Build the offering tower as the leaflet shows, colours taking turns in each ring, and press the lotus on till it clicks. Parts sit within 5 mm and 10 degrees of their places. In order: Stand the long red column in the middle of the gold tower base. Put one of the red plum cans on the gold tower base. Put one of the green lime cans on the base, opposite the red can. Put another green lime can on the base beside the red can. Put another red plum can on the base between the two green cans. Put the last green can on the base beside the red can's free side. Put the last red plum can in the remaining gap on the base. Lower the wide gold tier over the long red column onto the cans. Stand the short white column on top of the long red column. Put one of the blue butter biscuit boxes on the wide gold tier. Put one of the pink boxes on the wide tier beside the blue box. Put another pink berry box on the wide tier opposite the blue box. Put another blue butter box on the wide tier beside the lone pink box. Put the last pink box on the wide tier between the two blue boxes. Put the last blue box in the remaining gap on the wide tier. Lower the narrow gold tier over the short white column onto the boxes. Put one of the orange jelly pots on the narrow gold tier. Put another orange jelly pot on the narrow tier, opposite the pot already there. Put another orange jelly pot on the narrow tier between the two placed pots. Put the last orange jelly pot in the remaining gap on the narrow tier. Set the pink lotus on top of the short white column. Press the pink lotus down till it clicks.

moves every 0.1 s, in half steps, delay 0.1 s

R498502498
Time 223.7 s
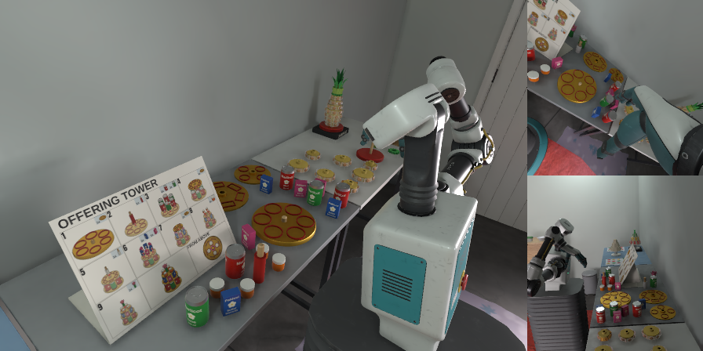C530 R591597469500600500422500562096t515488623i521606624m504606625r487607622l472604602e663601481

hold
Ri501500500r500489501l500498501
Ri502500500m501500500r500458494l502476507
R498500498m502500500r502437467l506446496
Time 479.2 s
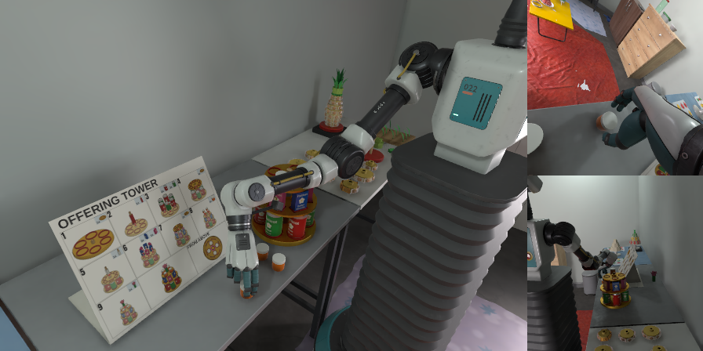C530 R499669404500600500520500402052t515513625i524581626m506580626r490540566l479539560e562602461

hold
hold
hold
hold
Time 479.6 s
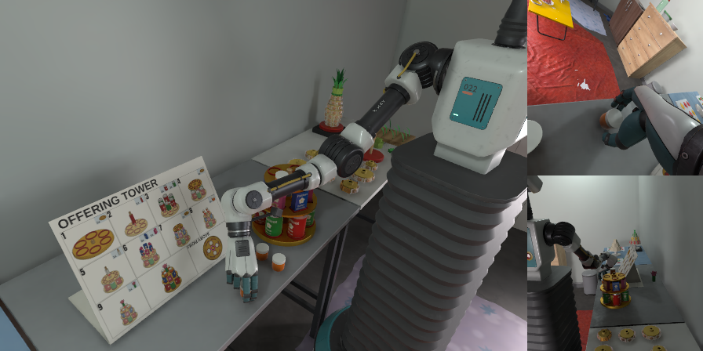C530 R499672404500600500520500402052t515513625i524581626m506580626r490540566l479539560e561602460

hold
Rt500505500i500495500m500495500
hold
Rt500505500i500495500m500494500
Rt500505500i500494500m500494500
Rt500504500i500494500m500494500
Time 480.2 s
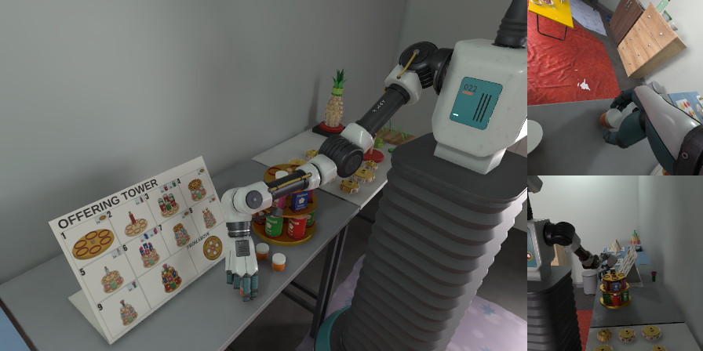C530 R499672404500600500520500402041t515518625i524575626m506574626r490540566l479539560e561602460

Rt500504500i500494500m500494500
Rt500505500i500494500m500494500
Rt500505500i500494500m500494500
Rt500503499i500498499m500499499
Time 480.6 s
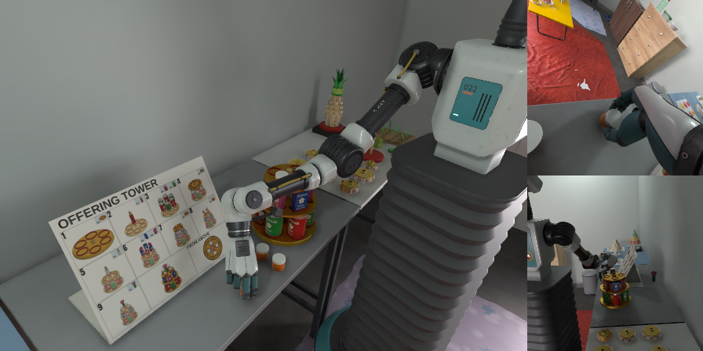C530 R499672404500600500520500402031t515522625i524568626m506567626r490540566l479539560e561602460

Rt500507498i500497498m500498498r500500499l500500499
Rt501512497i499495498m500496498r500500497l500500497
Rt501513497i499494499m500495498l501500497
Rr500500497
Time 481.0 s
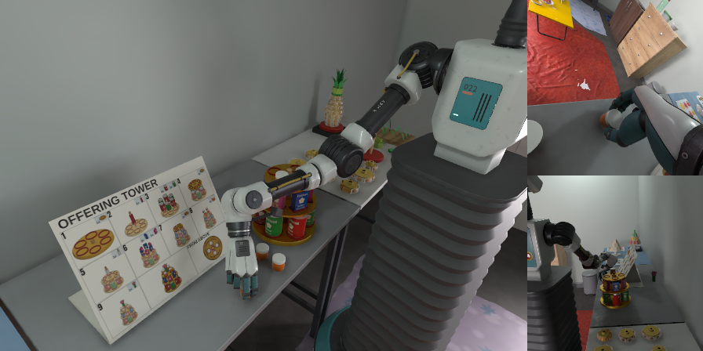C530 R499672404500600500520500402029t515523624i524568625m506567625r490540564l479539558e561602460

R504488500t501511498m500494498r500500497l501501497
R504474500r500500497
R504448500r500500497l500500498
R504428500r500500497l500500498
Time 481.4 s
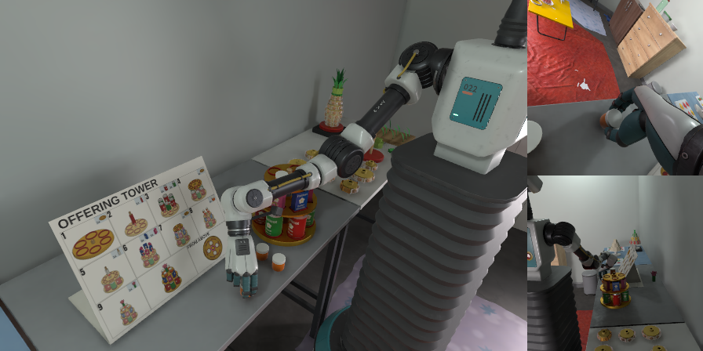C530 R499669404500600500520500402029t515523624i524568626m506566625r490540561l479540555e562603461

R504412500
R504414500
R504432500r500501498l500501498
R504456500
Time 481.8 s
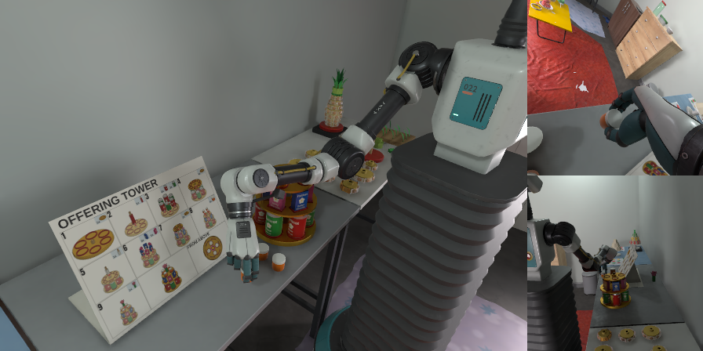C530 R499653404499600499520500402029t515523624i524568626m506566625r490540558l479540553e563605463

R504478500
Rm500495499r499502499l500501499
hold
hold
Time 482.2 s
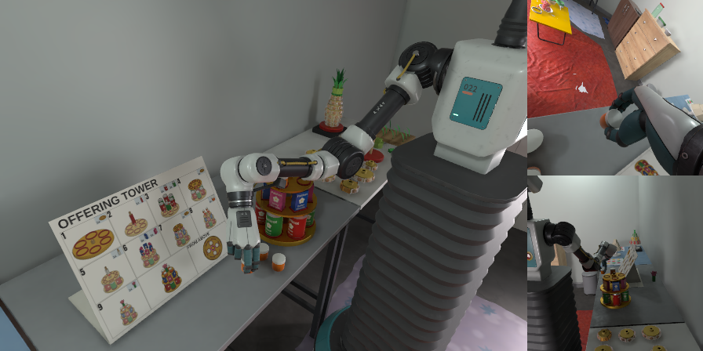C530 R499649404500600500520500402029t515523624i524568626m506566625r490542556l478541551e563605463

B499500500
B491501496
B476504488
B460506480
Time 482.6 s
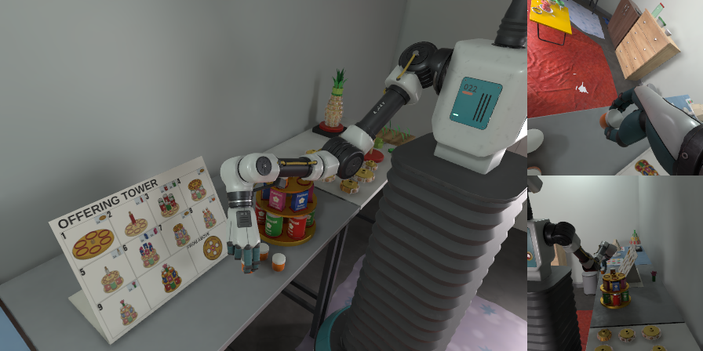C530 R500650405500600500519500402029t515523624i524568626m506567626r490542556l478541551e566605467

B450508476
B446508475
B450508476
B462506482
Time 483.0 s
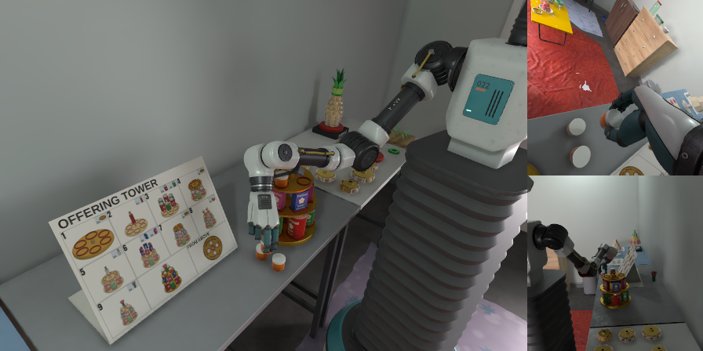C530 R515649426500600500512500401029t515523624i524568626m506567626r490542556l478541551e585605483

B479505490
hold
hold
hold
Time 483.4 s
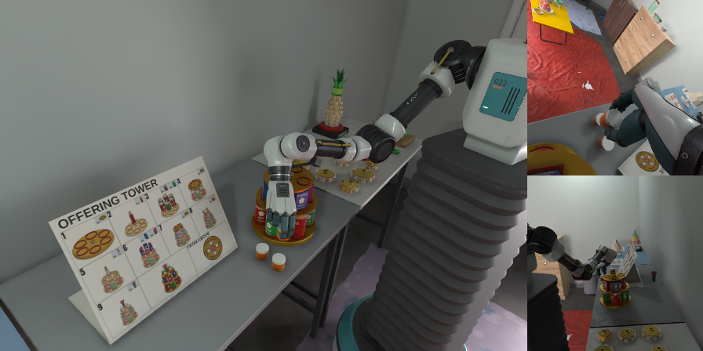C530 R522649434500600499510499400029t515523624i524568626m506566626r490542556l478541551e589604486

hold
hold
hold
hold
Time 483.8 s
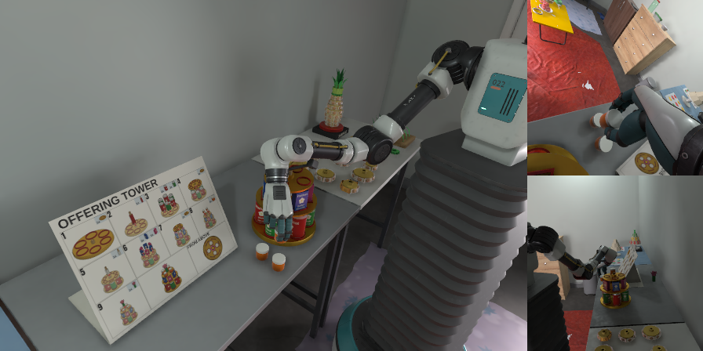C530 R521649433500600499510500401029t515523624i524568626m506566626r490542556l478541551e589604486

hold
hold
hold
R504484500
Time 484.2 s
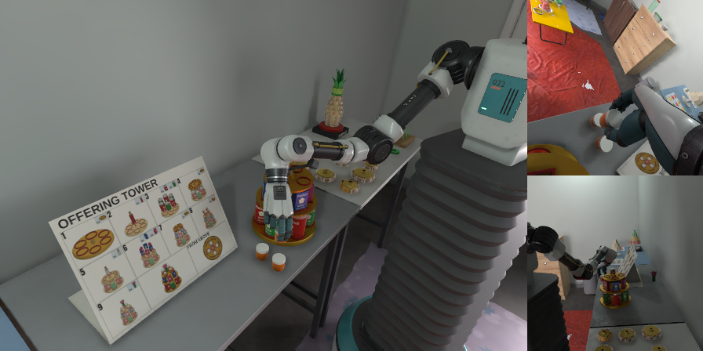C530 R521649433500600500510500401029t515523624i524568626m506566626r490542556l478541551e589604486

R504464500500502500500
R504428504
R505404513500500500500
R508386525502498500500
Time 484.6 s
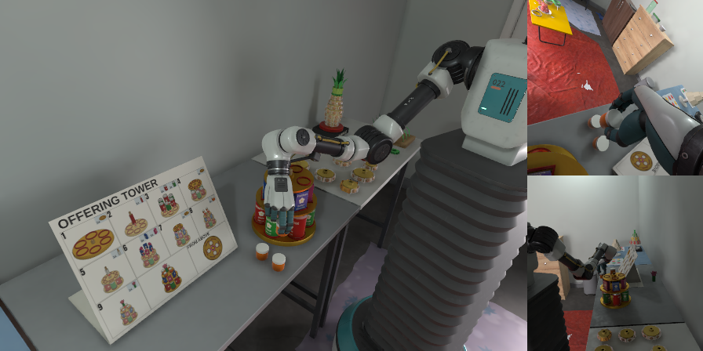C530 R521638434500600499509499400029t515523624i524568626m506567626r490542556l478541551e588604487

R513386537502496500500
R515394556500494500500
R519406574500494498500t502511498m500495498r500501500
R523428593500492498500
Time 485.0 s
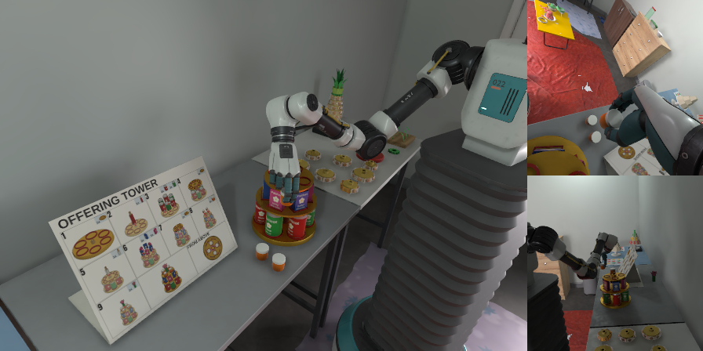C530 R523618444499600500512500401029t515523624i524568626m506566626r490542556l478541551e584602495

R526448607500492498500
R527472617500490498500
R529488621500490498500
R529502623500490498500
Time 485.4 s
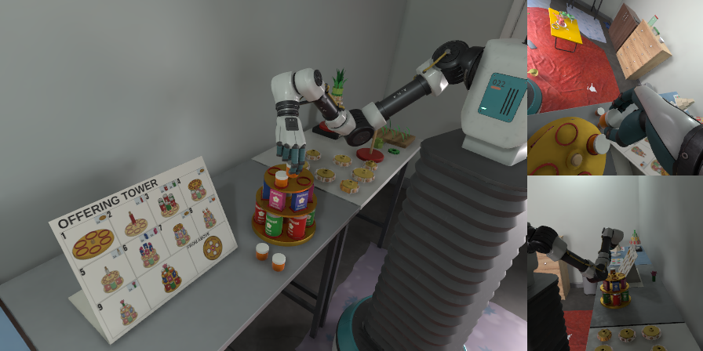C530 R528611464499600500518500402029t516523624i524568626m506566625r490543556l478541551e582600520

R529512619500490498500
R528524607500490498500
R523536593500492500500
R516542562
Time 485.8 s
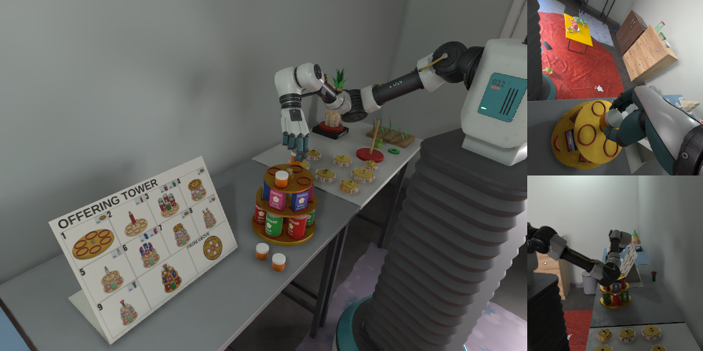C530 R532614485500600500524500403029t516523624i524568626m506566625r490543556l478541551e587590549

R511540535500498500500
R505526513
R504512502
hold
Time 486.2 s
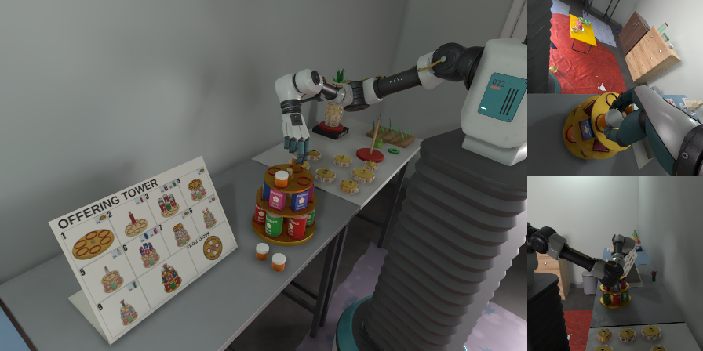C530 R533620490500600500525500403029t516523624i524568626m506566625r490543556l478541551e590587555

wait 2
R502502498
R500504498502500498500
R500508498
R502510498
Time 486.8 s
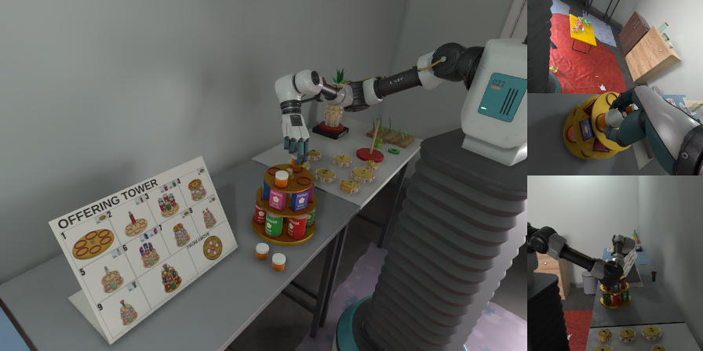C530 R533620490501600501525501403029t516523624i524568626m506566625r490543556l478541551e589589553

R502512498t500511498
R502512498
R502512498
R504512498
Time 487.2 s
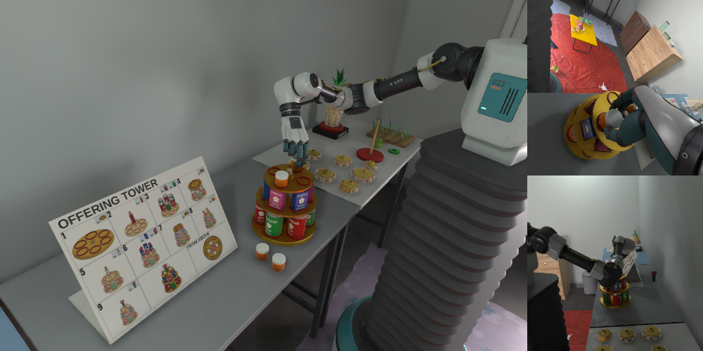C530 R533622489501600501525501403029t516523624i524568626m506566625r490543556l478541551e590590552

R504510500
hold
R502502500
hold
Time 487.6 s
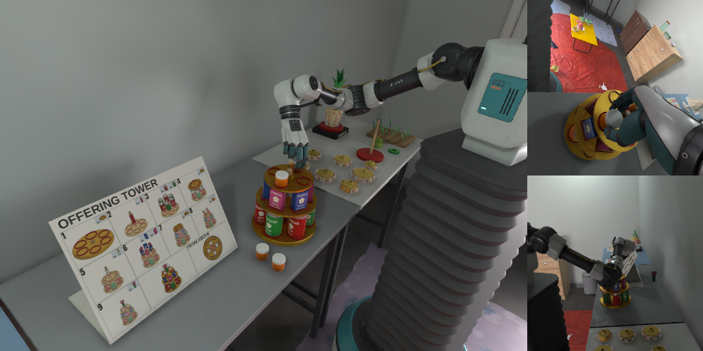C530 R533624490501600501525501403029t515523624i524568626m506566625r490543556l478541551e590591552

hold
Rt500506499i500497499m500497499
Rt500501500i500499500m500499500
Rt500498500i500502500m500502500
Rt500496500i500504500m500504500
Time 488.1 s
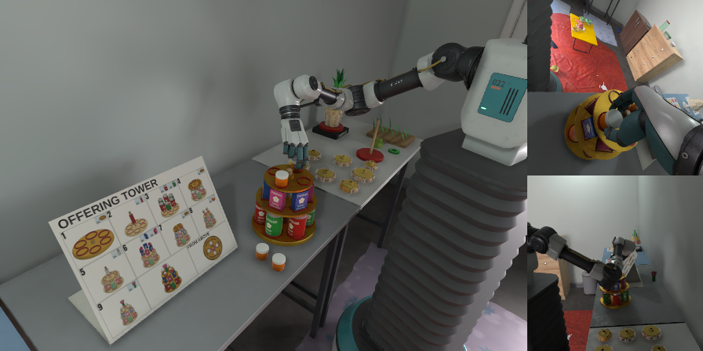C530 R533624490501600501525501403030t515522625i524568626m506567626r490543556l478541551e590591552

Rt500490500i500512500m500513500r500499502l500499501
Rt500490500m500513500r500500504l500498505
Rt500495500m500508500r500499504l500499504
Rr500497504
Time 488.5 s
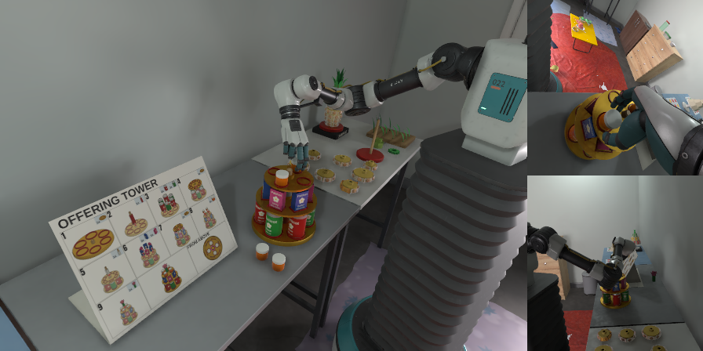C530 R533624490501600501525501403053t515512625i524580626m506580626r490542560l478540554e590591552

Rt500501500r500498504l501499504
Rt500501500r500499505l501499504
R502492498500502500500l501500504
R502476496500504500500l500500502
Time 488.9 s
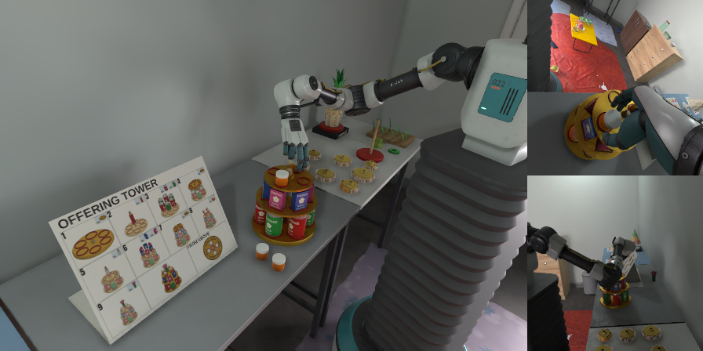C530 R533623490501600501525501403052t515513625i524580626m506580626r490540565l479539559e590590553

R501456486500510500500
R497442468500518500500
R493444449500528500500
R490462435500538500500
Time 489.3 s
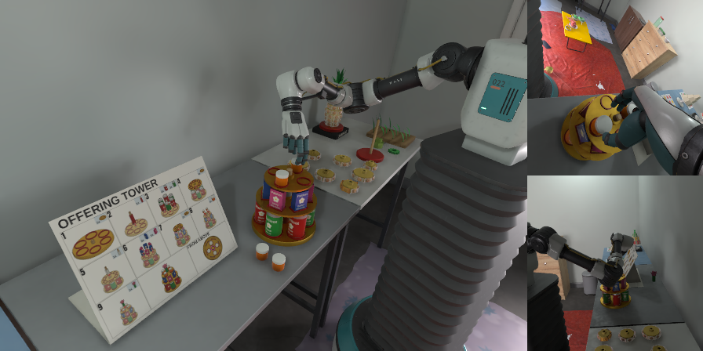C530 R532614485501600501514501401052t515513625i524580626m506580626r490540566l478539560e588589551

R489484429500542500500
R489500425500544500500
R487512426500544502500
R489518427500544502500
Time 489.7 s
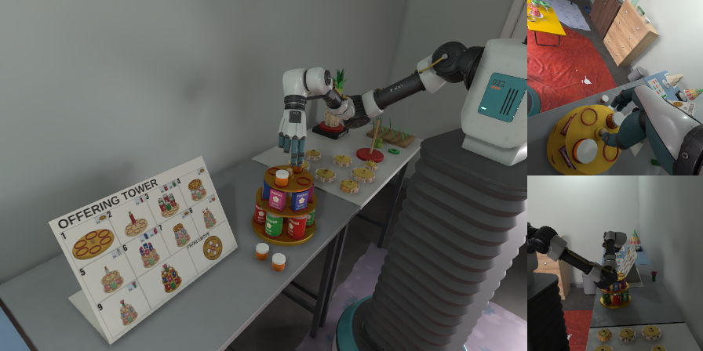C530 R530613471502600501486501401052t515513625i524581626m506580626r490540566l478539560e588600535

R487524424500544502500
R489528425500544502500
R487534424500544502500
R489538427502544502500
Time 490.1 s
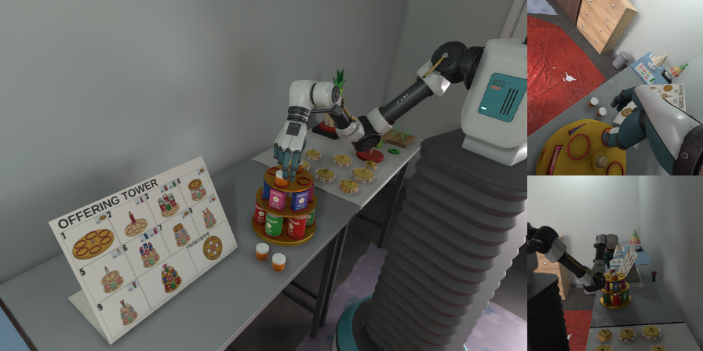C530 R527617457501600500459500409052t515513625i524581626m506580626r490540566l478539560e593611513

R487544426502544500500
R487550426502544502500
R489560427502544502500
R489572427502544502500
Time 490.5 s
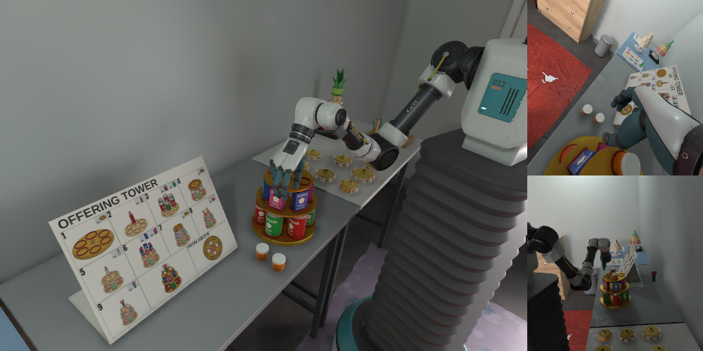C530 R524626444502600500435501424052t515513625i524581626m506580626r490540566l478539560e602615491

R488588431500542502500
R488602437500538502500
R493614449502530502500
R496620461502522502500
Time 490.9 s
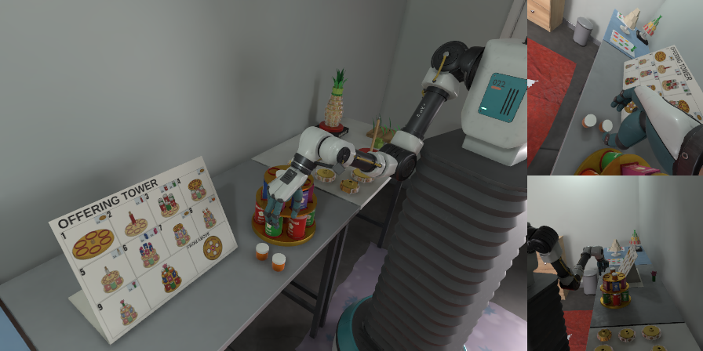C530 R522643431502600499418501443052t515513625i524581626m506580626r490540566l478539560e610615479

R498610478502514504500
R499588492500508502500
R500554498
hold
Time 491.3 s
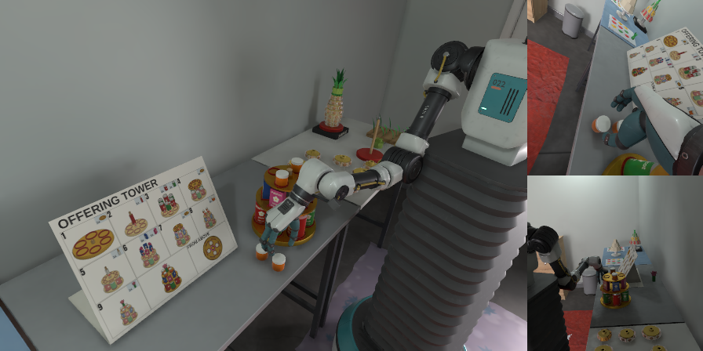C530 R521660428501600500414501448052t515513625i524581626m506580626r490540566l478539560e612615477

R502508500
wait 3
R502502500
hold
R500502500
hold
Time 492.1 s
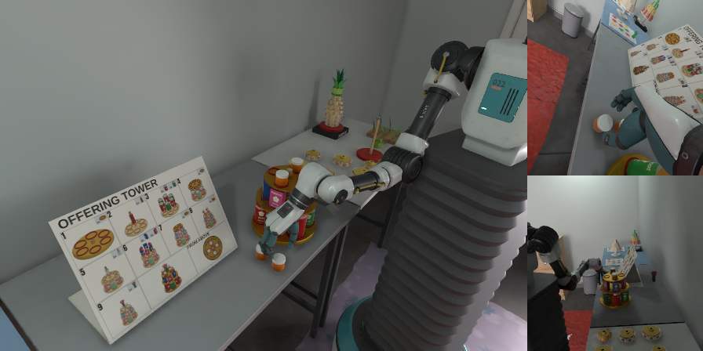C530 R521661429501600500414501448052t515513625i524581626m506580626r490540566l478539560e612615478

hold
hold
R504524500500500502500
R504548502500498504500
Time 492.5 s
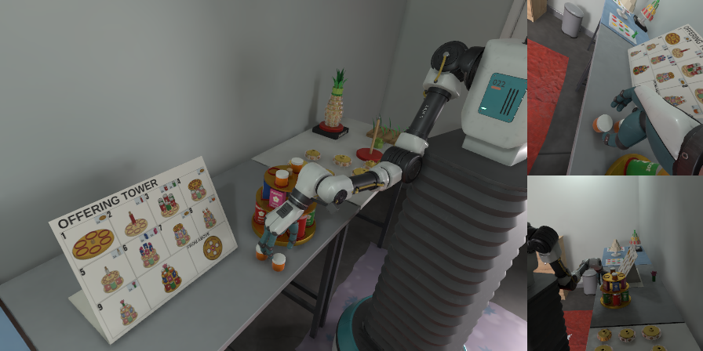C530 R521662429500600500414500448052t515513625i524581626m506580626r490540566l478539560e612615478

R504560502
R502550502
R502532500
hold
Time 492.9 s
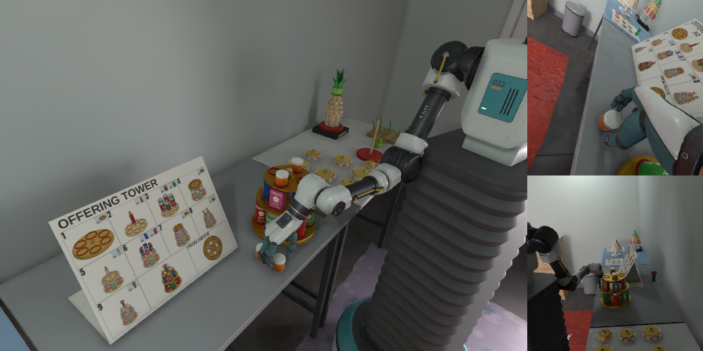C530 R521671429499600500415499448052t515513625i524581626m506580626r490540566l478539560e612616478

hold
hold
Rt500505500i500495500m500495500
hold
Rt500505500i500495500m500494500
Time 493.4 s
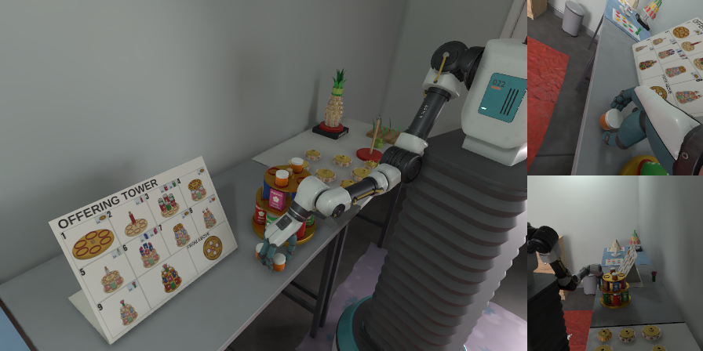C530 R521672429499600500415499448045t515516625i524577626m506577626r490540566l478539560e612616478

Rt500504500i500494500m500494500
Rt500504500i500494500m500494500
Rt500504500i500494500m500494500
Rt500505500i500494500m500494500
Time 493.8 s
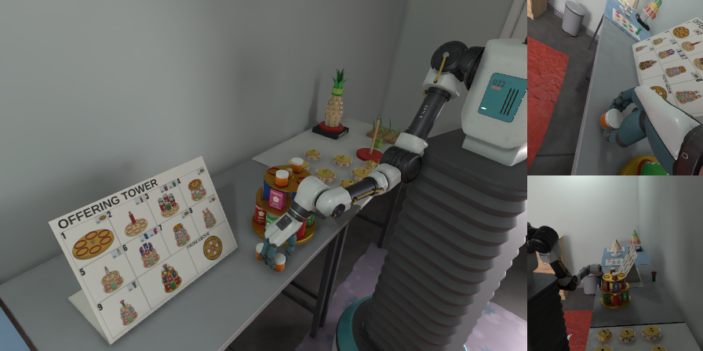C530 R521672429499600500415499448033t515521625i524570626m506569626r490540566l478539560e612616478

Rt500505500i500494500m500494500
Rt500502499i499498499m500499499
Rt500507498i499497498m500498498r500500499l501500499
Rt501512498i499496499m500496498r500500497l501500497
Rt501513498i499494499
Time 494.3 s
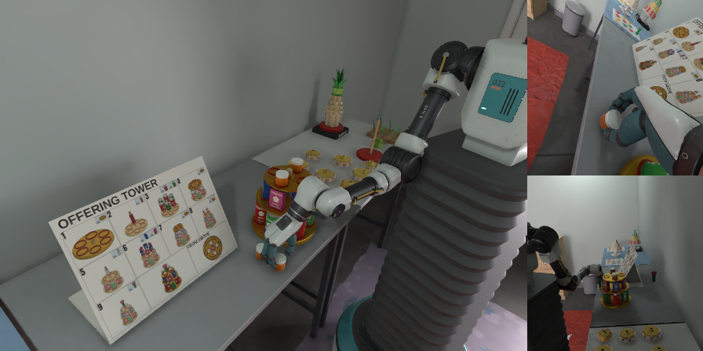C530 R521672429499600500415499448030t515522624i524568625m506567625r490540566l479539559e612616478

R502498498m500495499r500500497l501500497
R502486500i499493498m500493498r500500497
R502468500r500500497l501501498
R504438502r500500497l500500498
